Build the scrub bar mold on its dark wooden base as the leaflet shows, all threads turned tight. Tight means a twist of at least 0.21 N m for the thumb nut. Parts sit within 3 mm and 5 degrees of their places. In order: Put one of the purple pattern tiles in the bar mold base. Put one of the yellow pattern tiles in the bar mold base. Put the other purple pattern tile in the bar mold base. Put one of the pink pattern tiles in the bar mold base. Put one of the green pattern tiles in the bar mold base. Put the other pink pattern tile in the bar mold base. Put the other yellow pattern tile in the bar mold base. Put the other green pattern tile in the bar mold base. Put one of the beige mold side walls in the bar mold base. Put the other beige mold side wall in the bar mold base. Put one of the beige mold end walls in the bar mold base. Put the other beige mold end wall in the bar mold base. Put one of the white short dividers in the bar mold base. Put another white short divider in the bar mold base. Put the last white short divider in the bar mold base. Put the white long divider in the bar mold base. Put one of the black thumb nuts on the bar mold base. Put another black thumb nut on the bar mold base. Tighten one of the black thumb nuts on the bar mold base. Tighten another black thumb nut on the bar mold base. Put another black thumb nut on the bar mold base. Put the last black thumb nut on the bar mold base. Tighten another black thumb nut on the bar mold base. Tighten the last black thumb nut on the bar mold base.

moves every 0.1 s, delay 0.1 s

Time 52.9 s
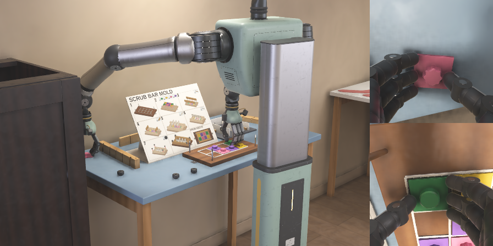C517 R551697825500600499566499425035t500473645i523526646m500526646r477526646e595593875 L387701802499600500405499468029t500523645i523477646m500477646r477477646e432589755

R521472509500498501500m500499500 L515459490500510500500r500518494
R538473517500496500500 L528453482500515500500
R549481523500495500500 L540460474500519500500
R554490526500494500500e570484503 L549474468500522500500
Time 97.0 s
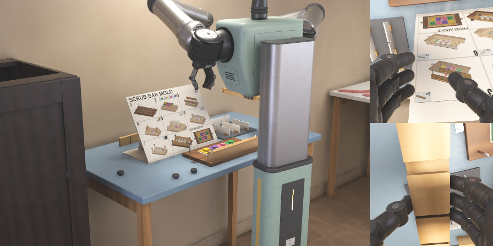C517 R579653864496600498415495448036t500473644i523526646m500526646r477526647e651559869 L518637853505600503415506447040t500530645i523472647m500472647r477472647e470541796

R488488491487500522500 L517480509514500479500
R485485489484500528500 L520478511516500476500
R484484490483501531500 L521478512516500475500
R485485491483501531500 L521478512516500475500e466531474
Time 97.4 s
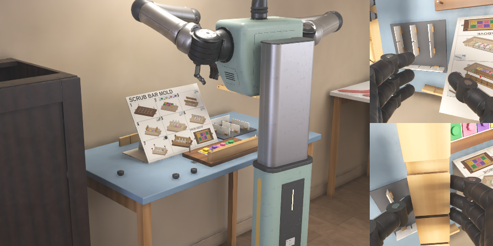C517 R573648861465591480422460453036t500473644i523526646m500526646r477526647e667567861 L526630858533592521422539451040t500530645i523472647m500472647r477472647e457547788

R487488493487501526500 L518480511515500476500e473530477
R491491494491500518500 L514483509513500480500e481528483
R495495496495500510500 L508490505507500488500e489519491
hold
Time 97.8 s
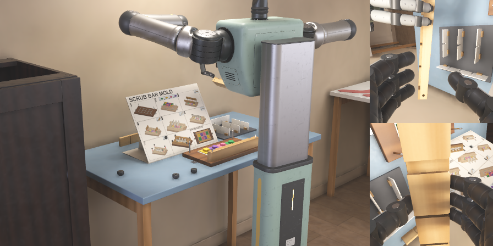C517 R568644858438570466440429463036t500472644i523526646m500526646r477526647e680575850 L534622863559572537439569462040t500530645i523472647m500472647r477472647e445558778

hold
hold
hold
R499498498 L499499498501500500500
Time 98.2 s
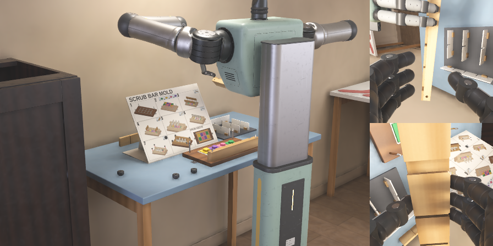C517 R568644858436569466441428464036t500472644i523526646m500526646r477526647e681575849 L535621863560571537440571462040t500530645i523472647m500472647r477472647e444560778

L503504501
L511512507
R500499499 L517519512500501501500
L520523515
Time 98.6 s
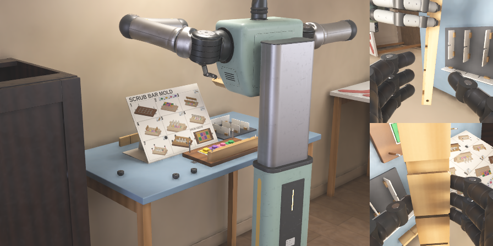C517 R567643858436569466441428464036t500472644i523526646m500526646r477526647e680575849 L538626866560571537439570463040t500530645i523472647m500472647r477472647e447563783

L520523515
L518520513
L512514508
L505506502
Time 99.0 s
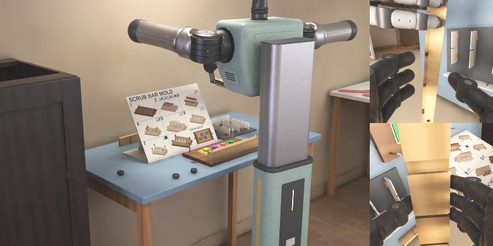C517 R568644858436569466441428464036t500472644i523526646m500526646r477526647e680575849 L546635872560571537439570463040t500530645i523472647m500472647r477472647e452568790

hold
L500498498501500500500
hold
L502501500
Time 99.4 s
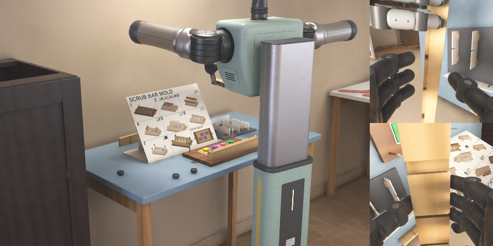C517 R567643858436569466441428464036t500472644i523526646m500526646r477526647e680575849 L547635873560571537439570464040t500530645i523472647m500472647r477472647e453569791

L504506502
L507509503
L508509503e508504508
L507509503501499500500e509504508
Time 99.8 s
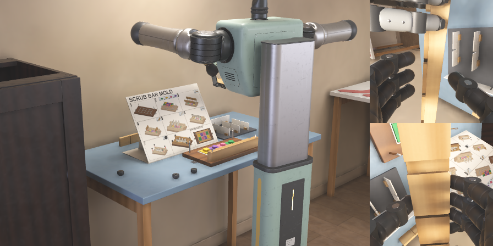C517 R567644858436569466441428464036t500472644i523526646m500526646r477526647e680575849 L549638874560571537439570464040t500530645i523472647m500472647r477472647e455571793

L506508503
L505506502
hold
Rt500524492m500485496
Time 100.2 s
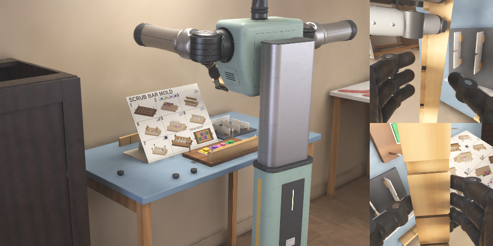C517 R567644858436569466441428464036t500472644i523526646m500526646r477526647e680575849 L552642876559571538439570464040t500530645i523472647m500472647r477472647e458572795

hold
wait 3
Ri500488497m500486496r500486496
Rm500487496 L500498498
Rt500524492
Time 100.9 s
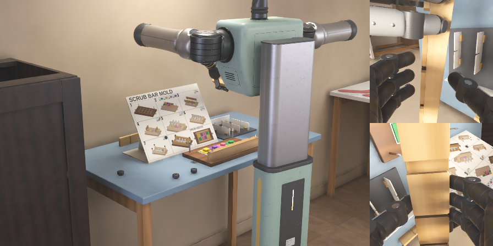C517 R567644858436569466441428464036t500472644i523526646m500526646r477526646e680575849 L551642876559571538439571464040t500530645i523472647m500472647r477472647e458572795

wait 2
Lt500496500i500504500m500504500r500504500
Lt500493500i500508500m500508500r500508500
Lt500490500i500510500m500511500r500511500
Li500506500m500506500r500506500
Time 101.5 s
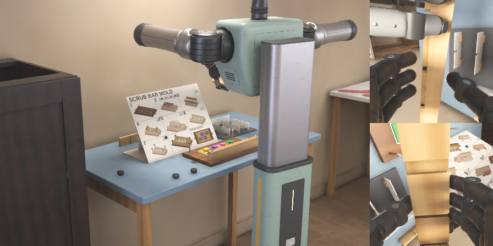C517 R567644858436569466441428464036t500472644i523526646m500526646r477526646e680575849 L551642876559571538439571464031t500525645i523477647m500477647r477477647e458572795

Li500506500m500506500r500506500
Lt500499500i500501500m500501500r500502500
Lt500488496i500506498m500507498r500507498
Lt500478490i500511495m500511495r500512495
Lt500475488i500513495m500513495r500514494
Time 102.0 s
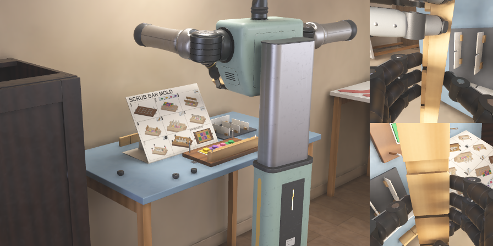C517 R567644858436569466441428464036t500472644i523526646m500526646r477526646e680575849 L552642876559571538439571464018t500519645i523483646m500483646r477483647e458572795

Lt500478490i500511496m500511496r500513495
Lt500478490i500512496m500512496
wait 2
Rt500512497i500494499m500493498r500493498
Rt500499500i500499500m500499500r500499500
Ri500501500m500501500r500501500
hold
Rt500501500i500501500m500501500r500501500
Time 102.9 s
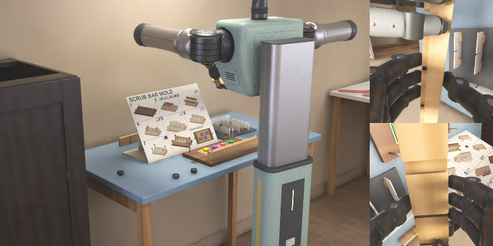C517 R567643858436569466441428464040t500469645i523527646m500527646r477527647e680575849 L551642876559571538439570464018t500519645i523483646m500483646r477483647e458572795

Rt500500499i500502500m500501500r500501500
Rt500496500i500505500m500505500r500505500
Rt500492500i500508500m500508500r500508500
Rt500492500
Rt500496500
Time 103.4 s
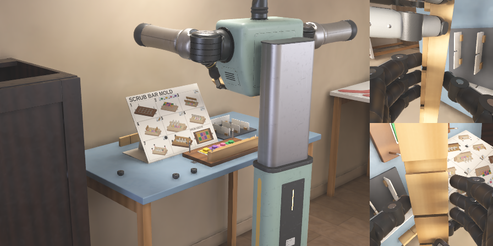C517 R567643858436569466441428464050t500465645i523533646m500533647r477533647e680575849 L552642876559571538439570464018t500519645i523483646m500483646r477483647e458572795

hold
hold
R504495500m500501500r500501500
R511487505
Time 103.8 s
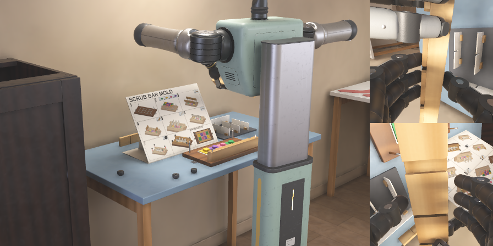C517 R568643858436569466441428464055t500462644i523535646m500535646r477535647e680575849 L552642876559571538439570464018t500519645i523483646m500483646r477483647e458572795

R517479508
R521476510
R521476510
R519478509
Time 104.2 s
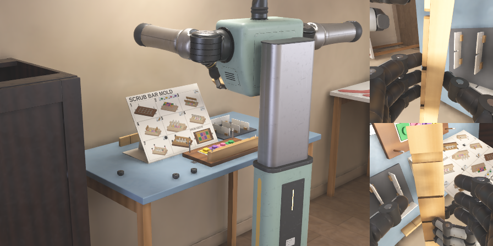C517 R576635863436569466441428464055t500462644i523535646m500536646r477536647e684576844 L552642876559571538439571464018t500519645i523483646m500483646r477483647e458572795

R513484506
R505493502
hold
R499499498
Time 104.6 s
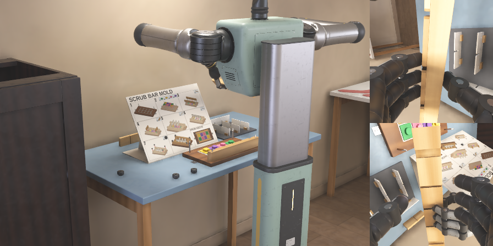C517 R580630865436569466441428464055t500462644i523535646m500536646r477536647e686576842 L552642876559571538439570464018t500519645i523483646m500483646r477483647e458572795

hold
hold
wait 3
L495499487499505502500
L491498473498512505500
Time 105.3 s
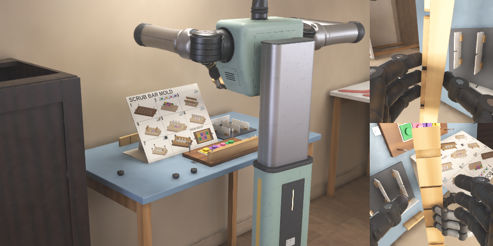C517 R580630865436569466441428464055t500462644i523535646m500536646r477536647e686576842 L551642876559571537439570464018t500519645i523483646m500483646r477483647e458572795

L486498458496521509500
L482498448494530514500e503463497
L482498445495536518500
L484499448497539519500
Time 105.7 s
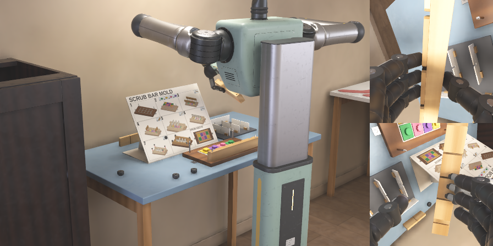C517 R580630865436569466441428464055t500462644i523535646m500536646r477536647e686576842 L544642854553584509416554492018t500519645i523483646m500483646r477483647e457558793

L486504449499540519500
R500499498 L486509451502540520500e530462509
L486518453505539519500e531468509
L487529456508539518500e532477512
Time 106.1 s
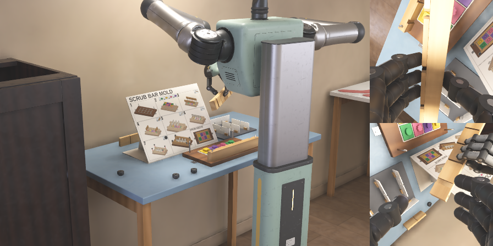C517 R580630865436569466441428464055t500462644i523535646m500536646r477536647e686576842 L538646834525596488415528545018t500519645i523483646m500483646r477483647e469542796

L490541465510537516500
L493548475510534513500
L496543485508525509500
L498530493505515505500
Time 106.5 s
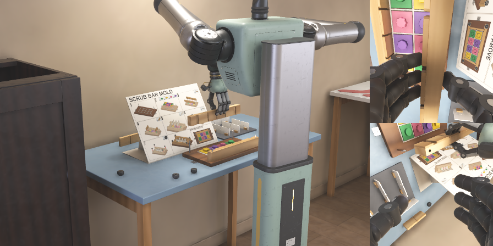C517 R580630865436569466441428464055t500462644i523535646m500536646r477536647e686576842 L534665823502600496443504582018t500519645i523483646m500483646r477483647e481544803

L499514497
L500504497501502500500
hold
L500498498
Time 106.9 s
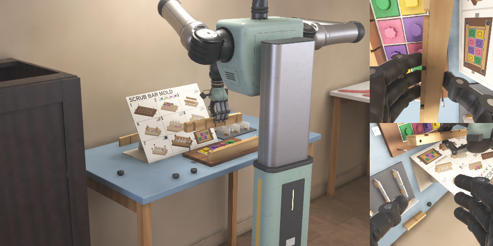C517 R580630865436569466441428464055t500462644i523535646m500536646r477536647e686576842 L534670822501600498448502585018t500519645i523483646m500483646r477483647e482546805

L500498499
hold
hold
L500498499
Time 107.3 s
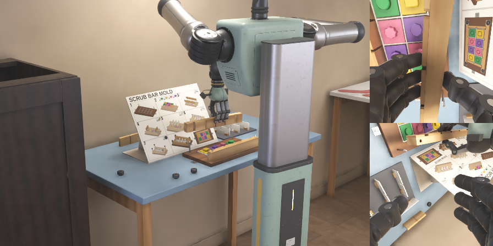C517 R580630865436569466441428464055t500462644i523535646m500536646r477536647e686576842 L534669822501600498448502585018t500519645i523483646m500483646r477483647e482546805

hold
Lt500479491m500511496
hold
B500499501
B501493511
B502483528
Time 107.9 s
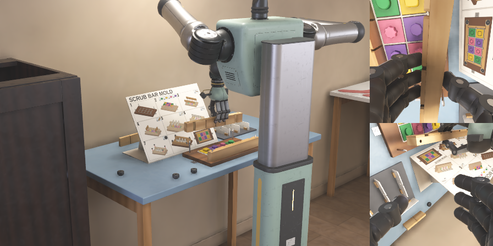C517 R579629865437569465442428463055t500462644i523535646m500536646r477536647e686576844 L534669822501600498447502585018t500519645i523483646m500483646r477483647e482546804

B504474544
B504470549
B504472545
B503481531
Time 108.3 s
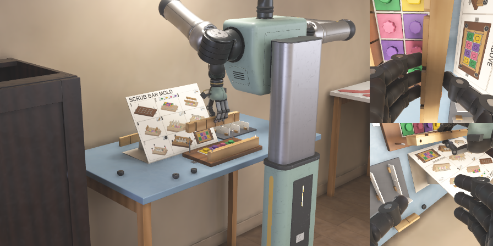C517 R573630874442569457447428456055t500462644i523535646m500536646r477536647e681576865 L533669825501600498436502577018t500519645i523483646m500483646r477483647e484546800

hold
hold
hold
hold
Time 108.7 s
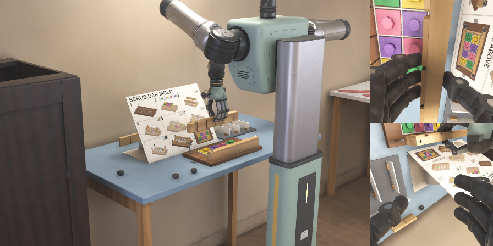C517 R570629873443569456448428454055t500462644i523535646m500536646r477536647e679576869 L532669824501600499434502575018t500519645i523483646m500483646r477483647e484546798

hold
hold
hold
hold
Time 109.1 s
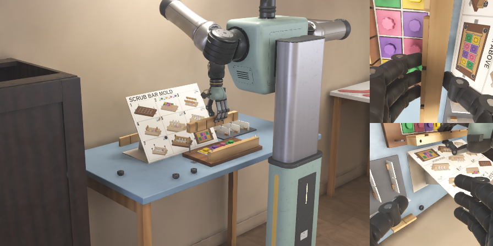C517 R571630875443569456448428455055t500462644i523535646m500536646r477536647e680576869 L533669825501600498434502575018t500519645i523483646m500483646r477483647e484546799

hold
hold
R489499506502496498500t500502500i500498500m500498500r500498500 L500507498
R478499515503491496500t500506500i500495500m500494500r500494500 L500514498
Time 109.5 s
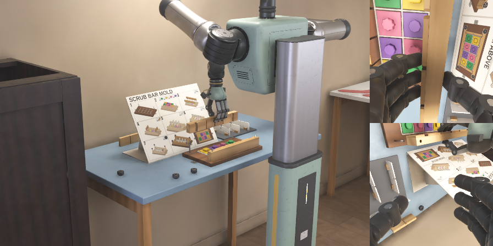C517 R569629875444570455448429452055t500463644i523535646m500535646r477535647e677575871 L532670824501600499434502575018t500519645i523483646m500483646r477483647e484547799

R466499523506485494500t500509500i500491500m500491500r500491500 L498516498
R458499527509479492500t500511500i500489500m500489500r500489500 L498514499500499500500
R455498526512475492500t500505500i500497500m500497500r500497500e409464536 L499510498
R457497523513474492500t500509498i500496499m500496499r500495499e406461522
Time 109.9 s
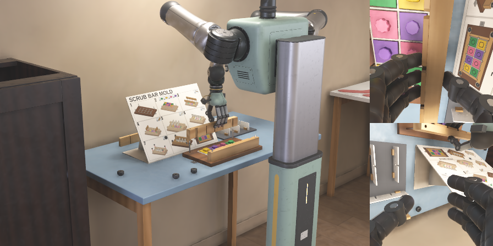C517 R554630887466580451459440431036t500472645i523526646m500526647r477526647e646562889 L532677824501600498434502575018t500519645i523483646m500483646r477483647e484552801

R459496523515472493500t500501500i500499500m500499500r500498500e402461509
R459497524518470494500t500503500i500496500m500496500r500495500e400464496
R456498526520467496500t500503501i500497501m500496500e399468483
R453502528521465498500t500501500i500500501m500499500r500499500e403471471
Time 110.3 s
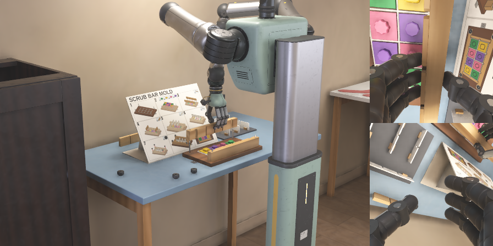C517 R538630898491591460486459410031t500475644i523524646m500524646r477523646e616550891 L532677824501600498434502575018t500519645i523483646m500483646r477483647e484552801

R452508530522464500500t500513496i500494498m500493498r500493498e416483466 L500499499
R454518530521465503500t500501500i500498500m500499500r500499500e435502473
R459531527519467505500t500505499i500496500m500497500r500497500e456520485
R470544521515475506500t500496502i500501501m500502501r500503501e473534498
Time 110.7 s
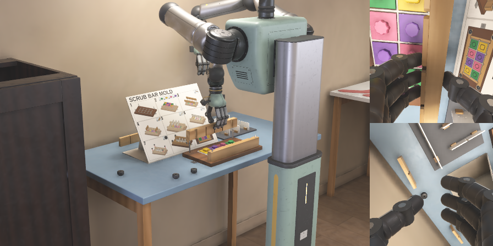C517 R518636911504599487535486407021t500481643i523520646m500520646r477519646e580543880 L532677824501600498434502575018t500519645i523483646m500483646r477483647e485552801

R480555515510483505500e484545505
R491560510505491503500e489547506
R497563505e490552505
R500562501e490548502
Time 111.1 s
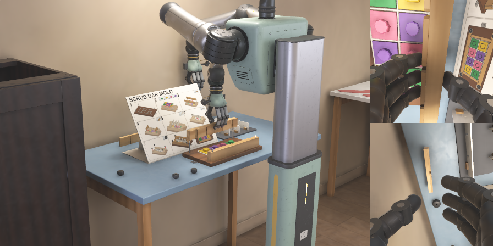C517 R510659918501600499556499417025t500478645i523521646m500521646r477521646e572559880 L532677824501600498434502575018t500519645i523483646m500483646r477483647e485552801

R502560498e489544496
R501545498e490536493
R502532499e492530493
R501516499501500501500e495519495
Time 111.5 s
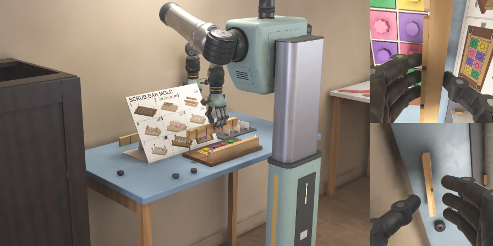C517 R510682918501600499555499417025t500478645i523521646m500521646r477521646e568577879 L532677824501600498434502575018t500519645i523483646m500483646r477483647e485552801

R501505498
hold
hold
hold
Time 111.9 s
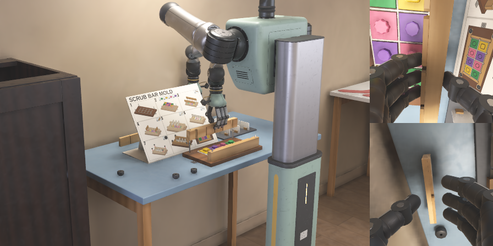C517 R510685918500600500555500417025t500478645i523521646m500521646r477521646e568581879 L532677824501600498434502575018t500519645i523483646m500483646r477483647e485552801

hold
R502498498
hold
hold
hold
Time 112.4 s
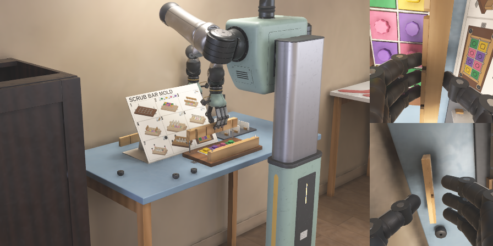C517 R510685918500600500556500417025t500478645i523521646m500521646r477521646e568581879 L532677824501600498434502575018t500519645i523483646m500483646r477483647e485552801

L499500499
L499502500500501500500
L499503500
L500503499
L501504499
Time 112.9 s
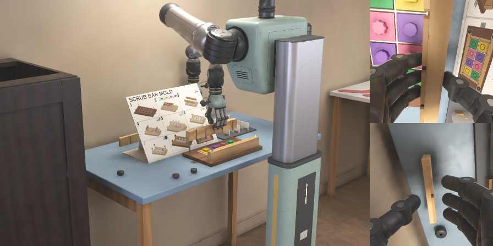C517 R510685918500600500555500417025t500478645i523521646m500521646r477521646e568581879 L531678824501600498434502576018t500519645i523483646m500483646r477483647e485553802

L501505498
L500503498
hold
hold
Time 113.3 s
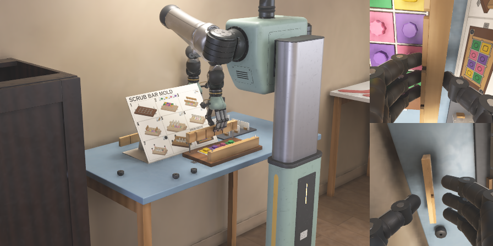C517 R510685918500600500555500417025t500478645i523521646m500521646r477521646e568581879 L532680824501600498434502576018t500519645i523483646m500483646r477483647e485555802

hold
R503511502500499500500 L500502497
R505523505 L500505496
R504528503 L500505500
R502523500 L500503503
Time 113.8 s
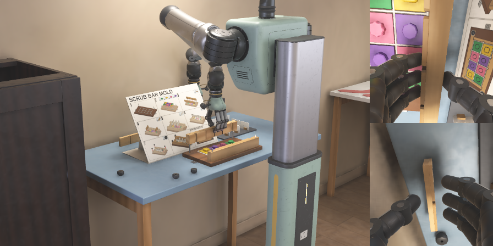C517 R512692920500600500556500417025t500478645i523521646m500521646r477521646e565588876 L532682824501600498434502575018t500519645i523483646m500483646r477483647e485556803

R501513497 L499501502
L497500498
L500500497
L504500498
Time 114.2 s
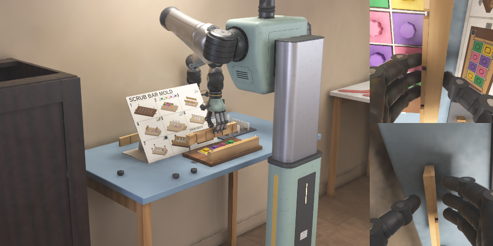C517 R511697920500600500556500417025t500478645i523521646m500521646r477521646e564591875 L531683824501600498434502575018t500519645i523483646m500483646r477483647e485557803

L503501499
L500500499
L499500499
hold
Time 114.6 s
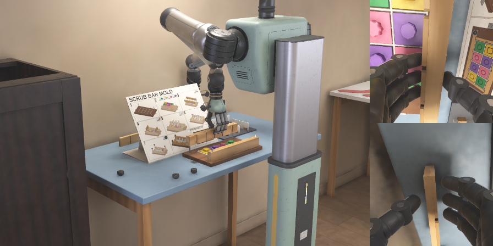C517 R511697920500600500556500417025t500478645i523521646m500521646r477521646e564591875 L532684824501600498434502576018t500519645i523483646m500483646r477483647e485558803

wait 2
R502499498
hold
R503499497
R503499497
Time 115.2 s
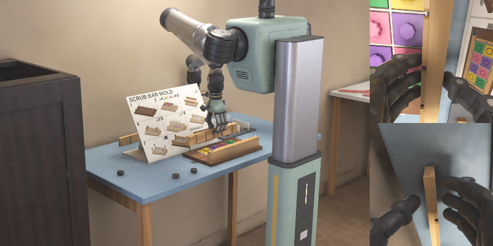C517 R511697920500600500556500417025t500478645i523521646m500521646r477521646e564591875 L532684824501600498434502575018t500519645i523483646m500483646r477483647e485558803

hold
hold
R499500495500499500500 L500503499
R497501493 L500509499e497513501
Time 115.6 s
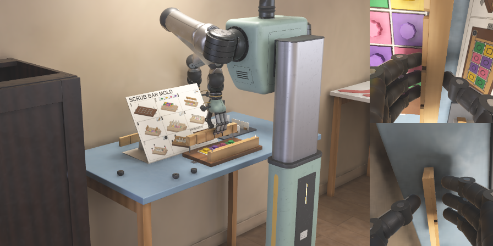C517 R511697919500600500557500418025t500478645i523521646m500521646r477521646e564591875 L532684825501600498434502575018t500519645i523483646m500483646r477483647e485558803

R498501494 L501513498e493522500
L500515498
L500513499
L501509499e498515500
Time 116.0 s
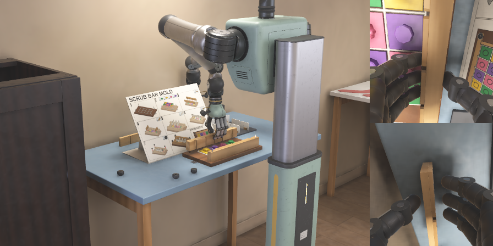C517 R510698919500600500557500418025t500478645i523521646m500521646r477521646e563592874 L531690824501600498434502575018t500519645i523483646m500483646r477483647e483565803

L501506499e495516498
L501504499e494514497
L500502499e498507499
hold
